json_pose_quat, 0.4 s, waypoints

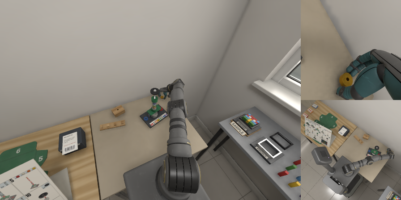R 618 -246 13, 1 4 -100, 91 42 3, 34, tips 13 16 105, 17 63 105, 4 63 106. Base. Camera 12 126 750, 62 -27 -74, -40 -92 0
{"arm": {"position": [0.618, -0.246, 0.013], "rotation": [0.005, -0.538, -0.843, -0.020], "gripper": 0.034, "thumb": [0.013, 0.016, 0.105], "index": [0.017, 0.063, 0.105], "middle": [0.004, 0.063, 0.106]}, "base": [0.000, 0.000, 0.000]}

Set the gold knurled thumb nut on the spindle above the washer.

{"arm": {"position": [0.619, -0.246, 0.013], "gripper": 0.017, "thumb": [0.013, 0.026, 0.105], "index": [0.017, 0.054, 0.105], "middle": [0.004, 0.053, 0.106]}}
